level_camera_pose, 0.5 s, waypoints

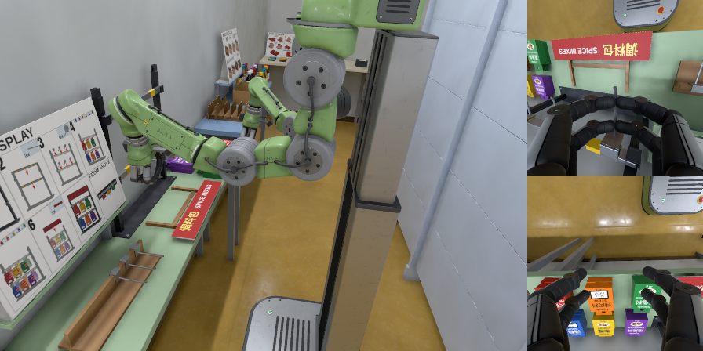R -44 577 1382, -17 99 2, -13 0 -99, 79, tips 18 -48 147, 18 47 147, -18 47 147, -18 -47 147. L -311 500 904, 2 94 34, -14 34 -93, 0, tips 18 7 130, 18 -7 130, -18 -7 131, -18 8 131. Base. Camera 698, 3 47 88, 100 -6 0
R489644595483599502487500401079t500500500i500500500m500500500r500500500 L422625476502594534486534407000t500500500i500500500m500500500r500500500 B500500500

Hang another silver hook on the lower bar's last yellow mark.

Ri500501499m500501499 L415624488502594534487534407000t500493495i500513492m500514491r500485490
